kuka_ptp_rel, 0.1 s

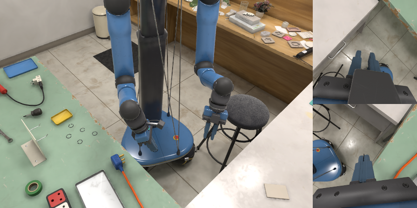R joints 7 17 102 23 -108 111, 559 -192 170, 21 35 -91, 94 -34 8, 1. L joints -14 17 105 11 -97 -13, 576 51 184, 35 -28 -90, -52 -85 6, 20. Torso joints 703. Base. Camera 1107 -368 1018, -66 22 -72, 29 96 2

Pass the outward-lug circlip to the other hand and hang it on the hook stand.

R: PTP_REL {A1 0.14, A2 0.26, A3 -0.21, A4 -1.04, A5 -0.28, A6 -0.84}
R: GRIP(0.3)
L: PTP_REL {A1 -0.92, A2 0.55, A3 -0.35, A4 -1.64, A5 -0.67, A6 0.50}
